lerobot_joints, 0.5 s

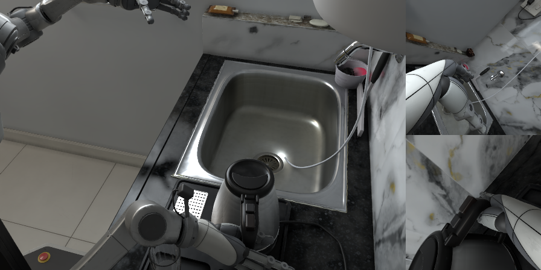R joints 37 12 -44 95 -7 -59 140, 736 67 135, 51 81 -29, 75 -58 -30, 59, tips 26 88 116, 37 157 101, 6 170 105, -25 160 101. L joints -40 52 63 126 -99 46 -94, 393 526 342, 82 -53 -23, -51 -85 13, 104, tips 9 10 133, 25 -112 135, 6 -113 135, -11 -113 131. Torso joints 726. Camera 759 -405 809, -21 71 -68, 96 27 -1
{"right_j1.pos": 37.4, "right_j2.pos": 12.0, "right_j3.pos": -44.2, "right_j4.pos": 95.1, "right_j5.pos": -7.0, "right_j6.pos": -58.9, "right_j7.pos": 140.2, "right_grip.pos": 57, "right_thumb_x.pos": 26.4, "right_thumb_y.pos": 88.5, "right_thumb_z.pos": 116.0, "right_index_x.pos": 36.9, "right_index_y.pos": 157.3, "right_index_z.pos": 101.4, "right_middle_x.pos": 6.0, "right_middle_y.pos": 169.7, "right_middle_z.pos": 105.4, "right_ring_x.pos": -25.2, "right_ring_y.pos": 159.6, "right_ring_z.pos": 101.1, "left_j1.pos": -39.6, "left_j2.pos": 52.0, "left_j3.pos": 63.1, "left_j4.pos": 126.3, "left_j5.pos": -98.8, "left_j6.pos": 45.7, "left_j7.pos": -94.0, "left_grip.pos": 100, "left_thumb_x.pos": 8.8, "left_thumb_y.pos": 9.9, "left_thumb_z.pos": 133.1, "left_index_x.pos": 24.9, "left_index_y.pos": -112.5, "left_index_z.pos": 134.8, "left_middle_x.pos": 6.5, "left_middle_y.pos": -112.5, "left_middle_z.pos": 135.3, "left_ring_x.pos": -11.4, "left_ring_y.pos": -113.2, "left_ring_z.pos": 131.3, "t1.pos": 726.3}

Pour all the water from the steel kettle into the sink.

{"right_j1.pos": 37.4, "right_j2.pos": 12.1, "right_j3.pos": -44.1, "right_j4.pos": 95.1, "right_j5.pos": -6.8, "right_j6.pos": -58.7, "right_j7.pos": 140.2, "right_grip.pos": 33, "right_thumb_x.pos": 29.7, "right_thumb_y.pos": 100.5, "right_thumb_z.pos": 105.1, "right_index_x.pos": 29.2, "right_index_y.pos": 154.7, "right_index_z.pos": 104.2, "right_middle_x.pos": 4.8, "right_middle_y.pos": 165.2, "right_middle_z.pos": 110.2, "right_ring_x.pos": -19.0, "right_ring_y.pos": 157.4, "right_ring_z.pos": 104.5, "left_j1.pos": -39.6, "left_j2.pos": 52.1, "left_j3.pos": 63.1, "left_j4.pos": 126.4, "left_j5.pos": -98.9, "left_j6.pos": 45.7, "left_j7.pos": -93.8, "left_grip.pos": 100, "left_thumb_x.pos": 8.8, "left_thumb_y.pos": 9.9, "left_thumb_z.pos": 133.1, "left_index_x.pos": 24.9, "left_index_y.pos": -112.5, "left_index_z.pos": 134.8, "left_middle_x.pos": 6.5, "left_middle_y.pos": -112.5, "left_middle_z.pos": 135.3, "left_ring_x.pos": -11.4, "left_ring_y.pos": -113.2, "left_ring_z.pos": 131.3, "t1.pos": 726.3}
